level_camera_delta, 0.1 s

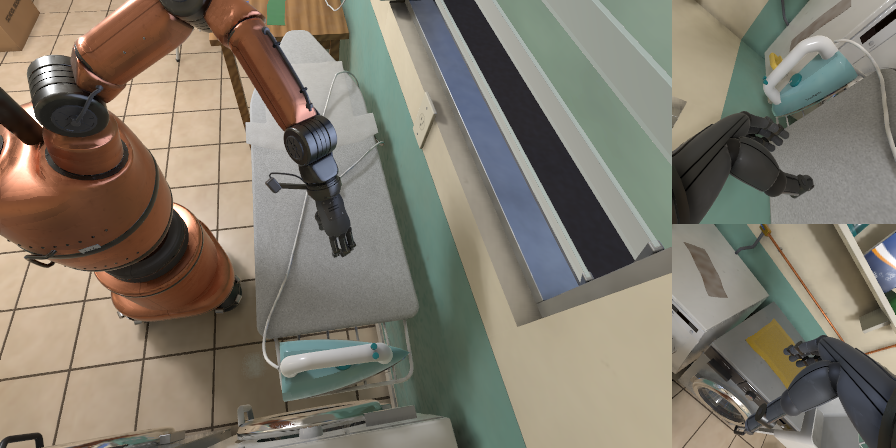R -520 394 35, 0 100 0, 15 0 -99, 81, tips 13 -10 103, 18 89 104, 3 90 105, -11 90 102. L 11 611 289, -1 100 1, -48 -1 87, 54, tips 13 -6 104, 18 -72 105, 3 -73 105, -11 -73 102. Camera 1628, 4 88 47, 100 -4 0

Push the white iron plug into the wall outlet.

R500500500500500500500 L498508550500493499501t500501500i500500500m500500500r500500500
